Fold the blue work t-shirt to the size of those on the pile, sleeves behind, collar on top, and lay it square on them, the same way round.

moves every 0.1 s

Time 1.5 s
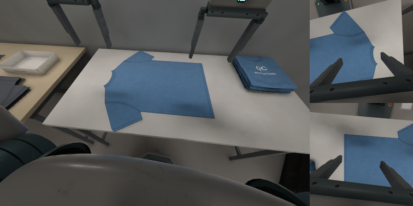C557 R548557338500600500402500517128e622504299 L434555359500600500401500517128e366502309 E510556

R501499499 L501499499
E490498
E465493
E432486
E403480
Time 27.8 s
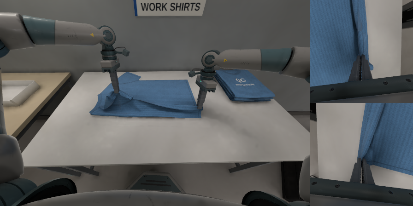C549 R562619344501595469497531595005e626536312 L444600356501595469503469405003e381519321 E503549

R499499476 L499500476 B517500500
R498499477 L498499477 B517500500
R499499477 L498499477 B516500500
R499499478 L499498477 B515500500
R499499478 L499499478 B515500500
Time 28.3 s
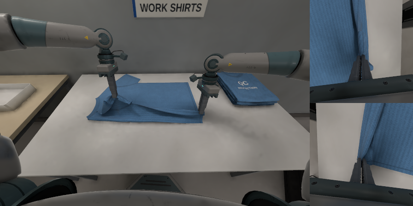C549 R562619335501595469497531595005e630536309 L443600347501595469503469405003e376518318 E503549

R499499479 L499499479 B515500500
R499499480 L499500480 B514500500
R499499481 L499499481e495497495 B513500500
R499499481 L499499482 B512500499
R499499483 L499498483 B511500499
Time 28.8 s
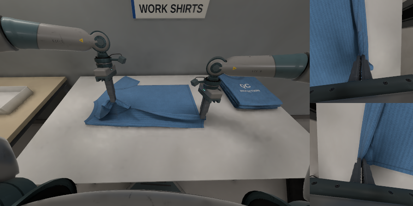C549 R562619328501595469497531595005e633537307 L443601340501595469503469405003e373517315 E503549

R499499484 L499499484 B510500500
R499499486 L499499486 B509500501
R499499487 L499499487 B508500500
R499499488 L500499488 B507500500
R500499490 L500499489 B506500500
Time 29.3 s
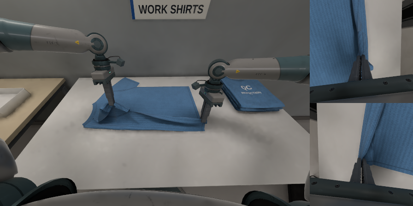C549 R561619322501595469497531595005e634537305 L443601335501595469503469405003e371517313 E503549

R500499492 L500499491 B505500500
R500499493 L499499493 B504500500
R500499494 L499499494 B503500500
B502500500
R500499497 L500499497
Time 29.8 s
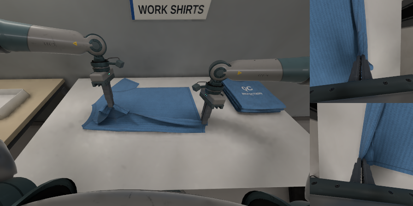C549 R561619320501595469497531595005e635537304 L443601332501595469503469405003e370517312 E503549

hold
hold
hold
L500500500499500500500
R499500503497500500500 L499504507496500500500
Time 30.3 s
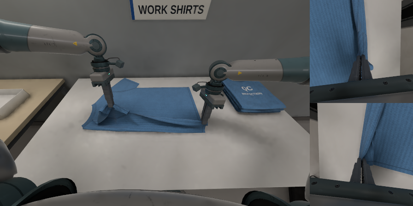C549 R561619320501595469497531595005e635537304 L443601333501595468503468405003e370517313 E503549

R499501506493500500500 L498508515493500500500
R498503508490500500500 L498514521490500500500
R498505508488499500500 L499518523489500500500
R499507506488499500500 L499521522489500500500
R499507505488500500500 L500522519489500500500
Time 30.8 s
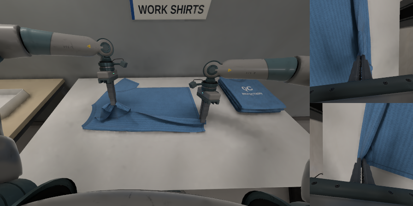C549 R561621323501590456497544590005e631540309 L442607341501589455503455411003e376523319 E503549

R500508504488500499500 L500524517489500500500
R500508504488500499500 L500525516488500500500
R500509504488500499500 L500527514488500499500e525526522
R500509504489500500500 L499527512488500499500
R500509502488500500500 L499528509488500500500
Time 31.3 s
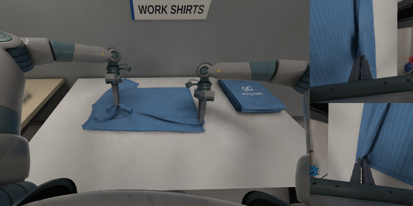C549 R561625325502581441498559581005e625545314 L442617347502581441502441419003e384533327 E503549

R500509501488500500500 L499528507488500500500
R499510500488500500500 L500529505488500500500
R500509501489500499500 L500528503489500500500
R500507500492500499500 L500520501492500500500
L500511499
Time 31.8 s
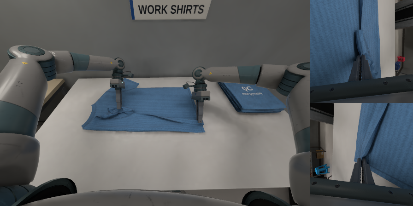C549 R561628325502571430498570571005e620551318 L442628349502571430502430429003e392545333 E503549

hold
hold
hold
hold
hold
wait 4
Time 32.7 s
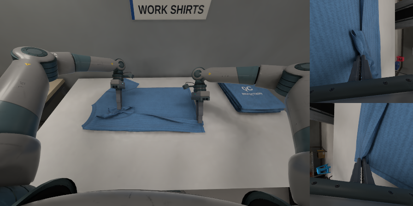C549 R561629325502571430498571571005e619552319 L442629349502571429502429429003e393546334 E503549

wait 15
L499491493501500500500
L498483488502500500500
L497477483
L496475481503500500500
L496474480e483479488
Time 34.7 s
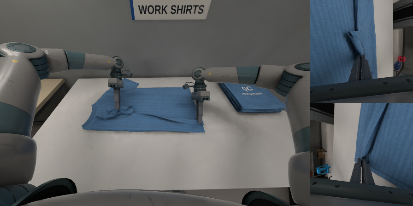C549 R561628325502571429498571571005e619552319 L441623345502573431503431427003e388541331 E503549

L496474479503500500500
R500499499 L496475475503500500500
L496477471505500500500
L495478468505500500500
L496481469505500500500
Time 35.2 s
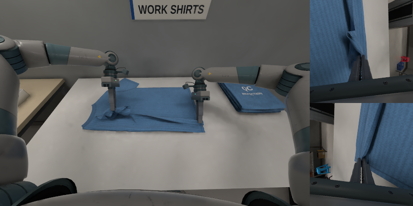C549 R561628325502571429498571571005e619551319 L439614335502577436503436423003e379533324 E503549

L496492483502500500500
L497506500498500500500
L498517514495500500500
L498522520494500500500e520518517
Re498498502 L499523518495500500500
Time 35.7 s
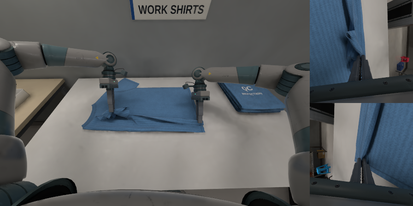C549 R561628325502571430498571571005e619551319 L438615335502575434503434425003e379534324 E503549

L499522513496500500500
L499522510497500500500
L499521509497500500500
L499522509497500500500
L500520508
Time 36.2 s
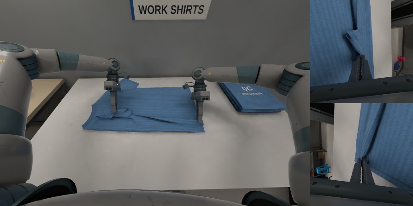C549 R561628325502571430498570571005e619551319 L438624340502572430502430428003e384541329 E503549

L500515505
hold
hold
hold
hold
L500499499499500500500
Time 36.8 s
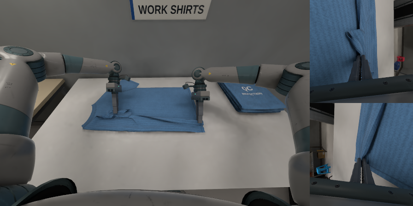C549 R561628325502571430498570571005e619551319 L438628341502571430502430429003e386544330 E503549

R500497499 L501492498500500500500
R500493498502500500500 L502479497501500500500
R500488497504500500500 L504467494503500500500
R500486495505500500500 L505460490503500500500e492474492
R501485494505500500500 L506458485504500500500e491470490
